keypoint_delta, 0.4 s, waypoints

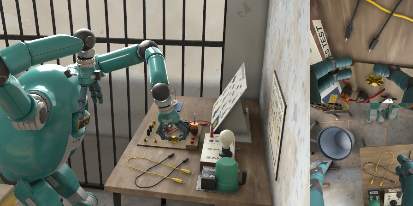R -230 471 1160, 0 100 0, 22 0 98, 126, tips 0 -75 146, 12 74 147, -12 74 147. L 78 700 1356, 26 96 14, -93 21 29, 34, tips 0 28 129, 12 -23 131, -12 -23 131. Base. Camera 778, 0 37 93, 100 1 0

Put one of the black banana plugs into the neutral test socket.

R500500500 L499523496475499497447519473t500494500i500503499m500503499 B500500500
